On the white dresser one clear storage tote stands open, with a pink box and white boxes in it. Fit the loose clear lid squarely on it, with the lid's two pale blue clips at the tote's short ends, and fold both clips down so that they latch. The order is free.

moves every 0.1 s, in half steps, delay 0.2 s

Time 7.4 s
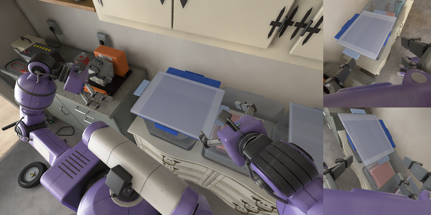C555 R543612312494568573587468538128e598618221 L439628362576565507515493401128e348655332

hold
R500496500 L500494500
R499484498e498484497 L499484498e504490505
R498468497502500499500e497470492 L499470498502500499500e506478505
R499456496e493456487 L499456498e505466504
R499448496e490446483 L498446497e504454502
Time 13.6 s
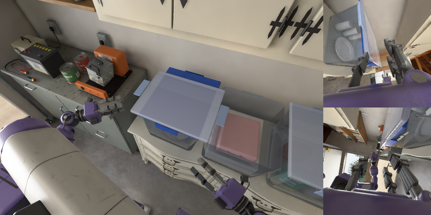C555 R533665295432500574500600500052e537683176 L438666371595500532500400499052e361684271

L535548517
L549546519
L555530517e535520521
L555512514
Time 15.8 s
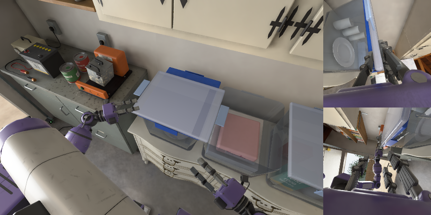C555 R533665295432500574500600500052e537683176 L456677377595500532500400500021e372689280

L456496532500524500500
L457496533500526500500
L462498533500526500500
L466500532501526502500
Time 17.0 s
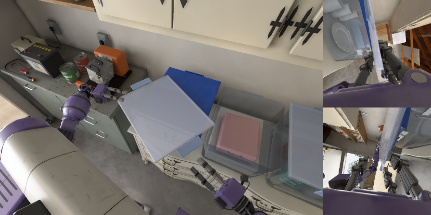C555 R533665295432500574500600500052e537683176 L436677394597499474499400500021e377668327

hold
hold
R498516511 L502500499502502503500
R495532524500498500500
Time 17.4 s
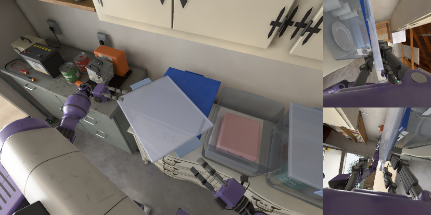C555 R533665295432500574500600500052e537683176 L436677394597499474499400500021e377668327

R490546537
R485552548500498500500
R475538558
R467518561
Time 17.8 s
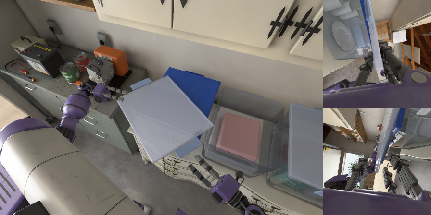C555 R531672301431500573500600500052e537686180 L436677394596500474500400500021e377668327

R465506560e502520548
R465502557499500498500e502518548
R468500551e503514542
R473500542e503512535
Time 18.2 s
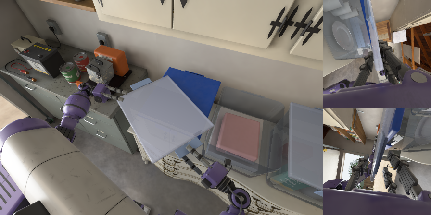C555 R524676314431499572499600500052e537691191 L436677394596500474500400500021e377668327

R481500531e502508526
R486498522e501506519
R494498512e500502510
hold
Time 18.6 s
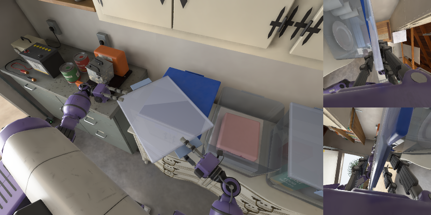C555 R519676323431500572500600500052e537694199 L436677394596500473500400500021e377668327

hold
hold
R500500500500500500460 L500500500500500500539
R500500500500500500460
R500500500500500500460
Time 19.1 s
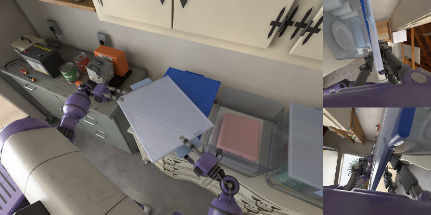C555 R518676324431500572500600500052e537694200 L436677394596500473500400500021e377668327

R500500500500500500460
R500500500500500500465
hold
L494500502
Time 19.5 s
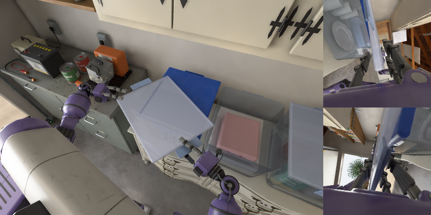C555 R518677324431500572500600500021e537694200 L436677394596500473500400500060e377668327

L465500516500498500500
L436498531501498504500
L450492546503494515500
L482486553504490526500
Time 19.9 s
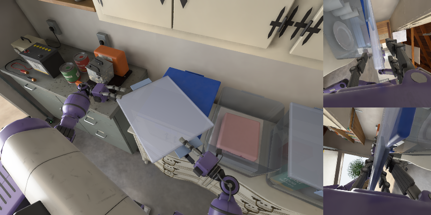C555 R518677324431500572500600500021e537694200 L431677397597501474501400500060e377663330

L509484553505488534500
L519484550505486534500
L521484549505486534500e495474514
L521484549505486534500
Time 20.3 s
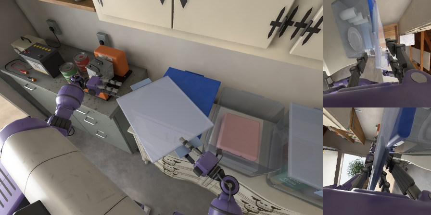C555 R518676324431500572500600500021e537694200 L427674406596517480517401498060e375656335

L524484550505486534500
L524486547505486534500
L525484548505486534500
L527490547504488532500
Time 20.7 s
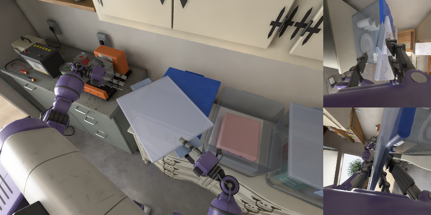C555 R518677324431500572500600500021e537694200 L433671418589545492545411498060e375648340

L539504541503490525500
L551520532503492518500
L557530520
L553534511
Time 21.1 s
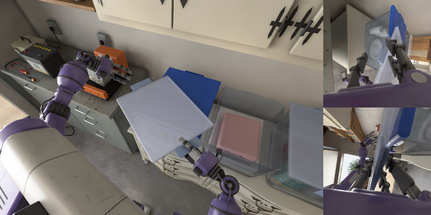C555 R518676324431500572500600500021e537694200 L439669427579561499561421500060e378642345

L532544504
L512548496
L508546484
L517532475
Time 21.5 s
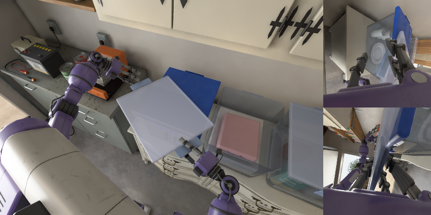C555 R518677324431500572500600500021e537694200 L449679430577564501564423500060e386645347

L530482493
L541434509e520480518
L543440491e505492506
L538478457e480518482
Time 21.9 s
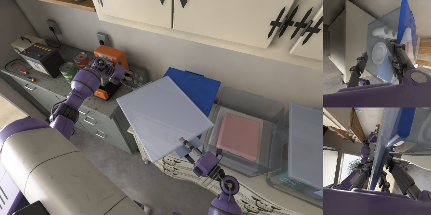C555 R518677324431500572500600500021e537694200 L453682427577564501564423500060e385648345

R499500498 L530498449
L522496459
R498500504 L516500468
R496502508 L516500474
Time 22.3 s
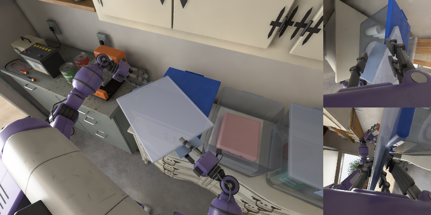C555 R518676324431500572500600500021e537694200 L461674422577564501564423500060e383649344

R492500513 L517500473
R486498518 L520502470
L522502472
hold
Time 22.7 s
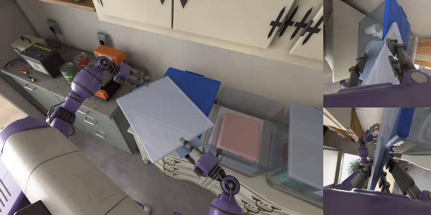C555 R519677324430500572500600500021e538694200 L463673418576565504565424499063e380651341

L521502478491504494506
hold
hold
hold
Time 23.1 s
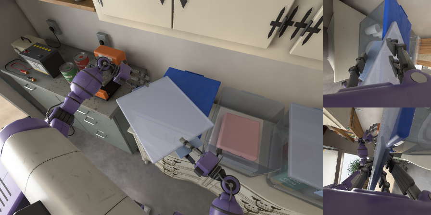C555 R519677323430500572500600500021e538694200 L463673417575566505567425497064e379651341

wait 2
R491498511 L501502509488502494510
R495498504 L484502539488502494509
R497500500 L464496566
R502498496 L456484569
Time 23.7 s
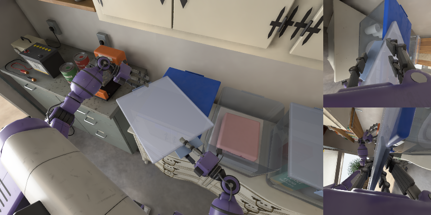C555 R518676324431500572500600500021e538694200 L463673419575566503566425498060e382649343

R502484499 L468450551
R503466498501500502500 L483418527
R506448495505502504500 L491402511
R516440491508506504500 L496404505
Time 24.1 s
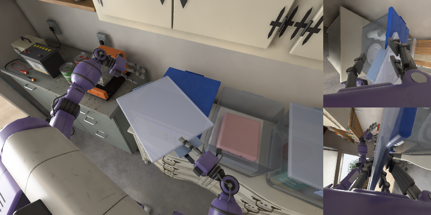C555 R518675324431501572500600499021e539693200 L456669430577564501564423500072e387642349

R540452483508516504500e487498475 L500404503e506458515
R564472473505526504500e472496454 L505406496e507464513
R577488466505532504500e464494447 L527430476500498500500
R576494469504532502500e463494453 L549454455500496500500
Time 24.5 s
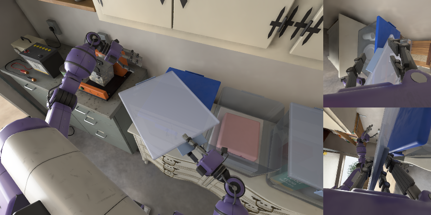C555 R523665322436499577500600501021e541692197 L455647432576565501565424500072e388631353

R576496475503532500500e463496463 L560484444500496500500
R574496479503530500500e466498470 L565496443500496500500
R573500482504530502500e466500477 L567504439498496501500
R574500486504530502500e468502484 L569504438500496500500
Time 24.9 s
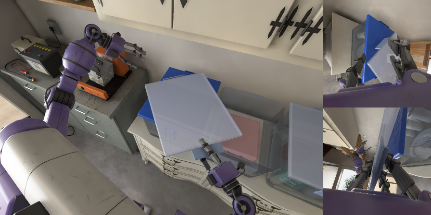C555 R540663315457499590500600501021e534690186 L464636424576565503565424502072e386631352

R573496489504532499500e473502490 L567500439500496500500
R571498493504532499500e478504496 L564504439500496500500
R571502496504530499500e480508502 L564506439499496498500
R572500500504530499500e484510512 L565502440499496498500
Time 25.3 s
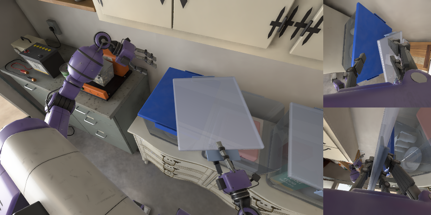C555 R558663311484499599500600501021e528689180 L480637409575566507566425505072e385637350

R574502503504530499500e484514519 L565500440498496501500
R572508504504530499500e480518527 L567502439498496501500
R565524507503526500500 L567504439500496500500
R550532508502520499500 L565502440500496500500
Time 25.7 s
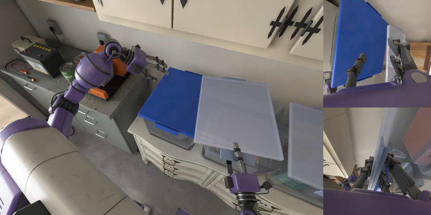C555 R572664311505499600500600501021e526690182 L493638397574566509566425507072e387639350

R533534508503512498500 L565502440498496501500
R521528505503508498500 L560500444500496500500
R508516501 L536500464
R500504500 L511500487500500500500
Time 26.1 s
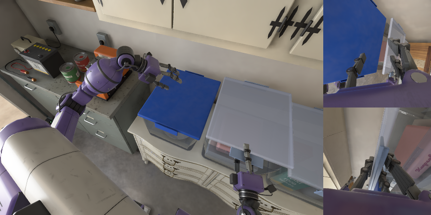C555 R584670312521499598500600501021e522694187 L508638384573567511566426510072e395641352

hold
hold
R500496500505500496500
R500496500
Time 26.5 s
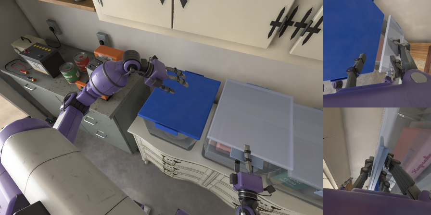C555 R585673313523499597500600501021e521694188 L512638380573567512566426510072e398641353

R495502504502500499500 L510502493500500500460
R486510508495502504500 L527504483500500500460
R484512509495500504500 L538504475500500500460
R492510506498498501500 L542504472
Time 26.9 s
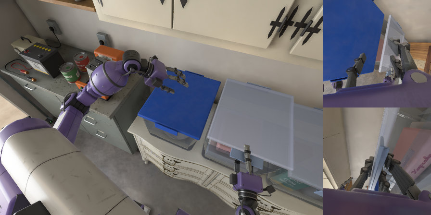C555 R585674313523500597500600500021e520695188 L514639379573567512566426511072e400642353

R498510501498498501500 L542506472500500500460
R500504500497500500500 L543506471500500500460
R496502495 L540506471500500500464
R493504487 L540506473
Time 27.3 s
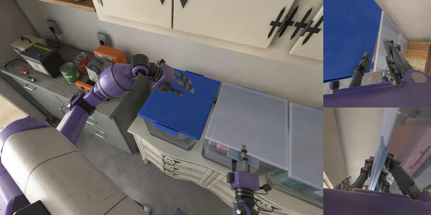C555 R583676314523504597498600496021e519695189 L522640374573567512566426511036e406642354

R493504483 L542506472
R493502483 L542504472
R495502489 L531502478
L513502488
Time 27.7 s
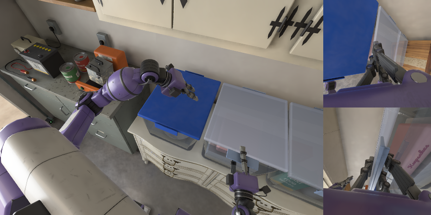C555 R582677312523504597498600496021e518694187 L531641367573567512566426511000e414643355

hold
L497498500
hold
hold
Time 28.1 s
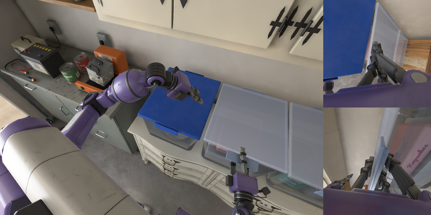C555 R582677311523504597498600496021e517694186 L536642365573567512566426511000e418643355

L499498498
hold
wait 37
R498500494497500502511
hold
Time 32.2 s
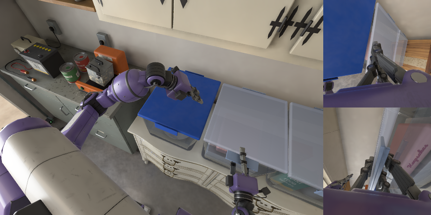C555 R582677311523504597498600496021e517694186 L536642365573567512566426511000e418643355

hold
hold
hold
hold
hold
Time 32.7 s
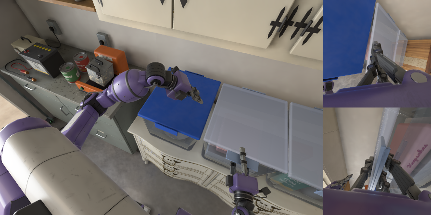C555 R582677311523505597497600495021e517694186 L536642365573567512566426511000e418643355

hold
L502500499
R500496500 L515506489
R502488499498500501500 L534514475
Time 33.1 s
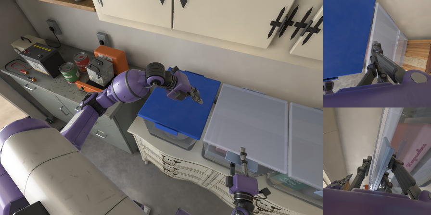C555 R581677310523506597497600495033e517694186 L535642365573567512566426511000e418643355

R497490492489500505500 L557522459
R490496480481500509500 L573526447
R486500468481500509500 L579528442
R483500463487500507500 L581530441
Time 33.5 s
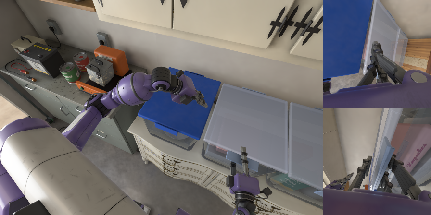C555 R581675309523512597495599489033e517694186 L545645358573567512566426511000e428646353

R482500461 L581530441
R483500463498498501500 L580530440
R487506475 L578530444
R495514489 L577530446
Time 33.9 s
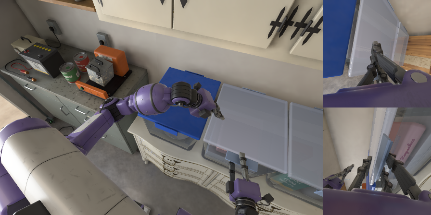C555 R578675302523520595491598481032e514692182 L560651347573567512567426511000e441648350

R499516498 L569534455
R500516500 L559538462
R500516500e500496493 L550540471
R500514500e497498492 L545542477
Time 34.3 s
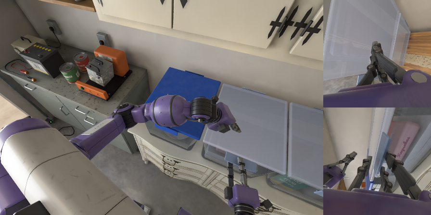C555 R576678299522521595491598481033e511690178 L578659335573567512567426511000e459651342

R500508500e500498497 L537536483
Re498500497 L526528488
L515516494
hold
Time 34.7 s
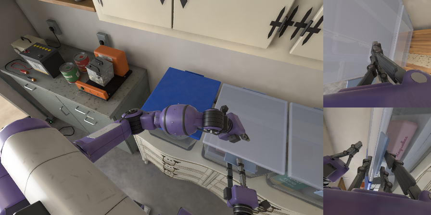C555 R576681299522520595491598481032e511690177 L587667330573567512567426511000e464653337

hold
hold
hold
hold
hold
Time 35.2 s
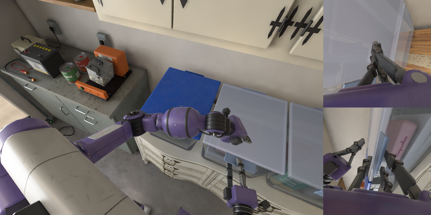C555 R576681299522521595491598481032e511690177 L589669329573567512566426511000e465653336

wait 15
R499500498497500500528 L499502498
R496500491487492499500 L496512495
R493498483476482500500 L496522491
R493498480471478501500 L497524492
R493498480470478500500 L500522497
